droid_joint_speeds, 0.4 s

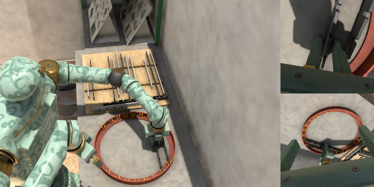R joints 132 47 -85 120 156 -105 48, 369 -129 311, 10 26 -96, -89 45 3, 110. L joints 86 24 -80 69 113 -109 9, 591 158 24, 0 0 -100, 94 34 0, 20. Torso joints 300. Base. Camera 612 -595 1176, -9 67 -74, 98 17 3

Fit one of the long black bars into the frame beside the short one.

[0.00, 0.00, 0.00, 0.00, 0.00, 0.00, 0.00, 0.00, 0.08, 0.01, 0.00, 0.03, 0.10, -0.08, 0.06, 0.82, 0.000, 0.000, 0.000, 0.000]
